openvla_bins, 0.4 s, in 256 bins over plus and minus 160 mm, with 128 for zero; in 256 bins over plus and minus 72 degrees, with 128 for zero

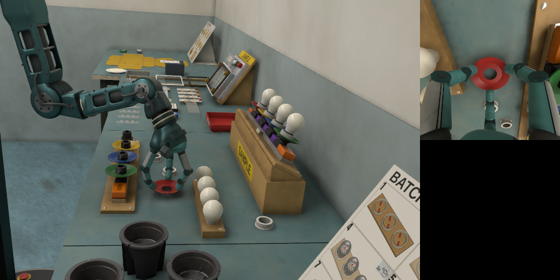R -112 109 1096, -7 94 34, -86 -23 45, 60, tips 0 -36 152, 34 20 153, -34 20 152. Base. Camera 1318, 7 -94 -34

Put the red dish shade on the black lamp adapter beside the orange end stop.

117 73 182 128 124 126 78 128 128 128 128 128 128 128 128 128 128 128 128
